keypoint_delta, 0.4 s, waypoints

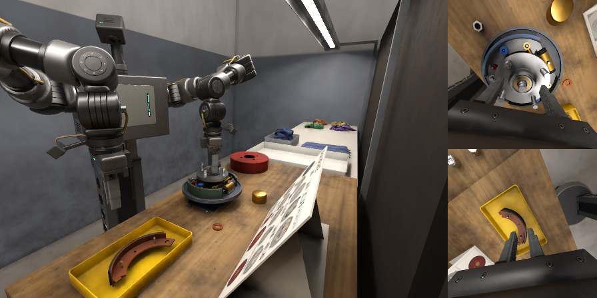R -251 253 438, 0 100 0, -67 0 74, 22. L -38 286 764, 0 100 -1, 25 -1 -97, 74. Base. Camera 425, 0 27 96, 100 -2 0

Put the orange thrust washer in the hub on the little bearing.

R499499501499499498499500498 L506442463508500504489499498 B499500499
